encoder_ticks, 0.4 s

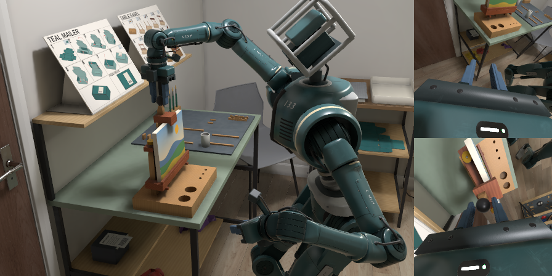R joints 135 16 -130 65 -42 91 159, 528 -140 363, 0 0 -100, -82 57 0, 38. L joints -26 40 50 120 -70 90 122, 312 357 167, 44 -76 -48, -87 -50 -1, 32. Torso joints 371. Base. Camera 441 1317 835, -5 -92 -39, -100 6 -3
3587,2225,574,2791,1572,3081,3857,38,1748,2503,2615,3409,1255,3069,3441,32,371,0,0,2048

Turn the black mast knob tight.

3553,2248,650,2792,1504,3111,3382,38,1748,2503,2615,3409,1255,3069,3441,32,371,0,0,2048
